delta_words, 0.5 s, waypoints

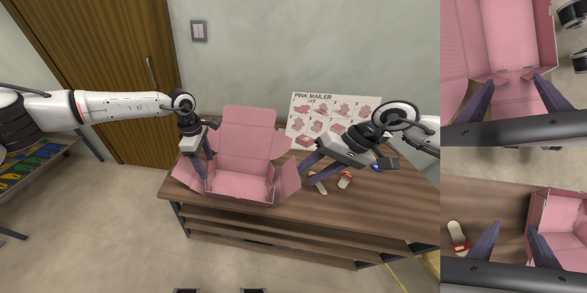R 278 404 287, -33 94 7, -92 -34 20, 56. L -50 430 354, 20 98 -3, -19 1 -98, 80. Base. Head 0 43. Camera 1204, 0 68 73, 100 0 0

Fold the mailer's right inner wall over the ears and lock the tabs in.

R left 54 up 8 away 11 ccw 1 open 1 L right 7 down 14 near 3 tipnear 1 close 37 B500500500
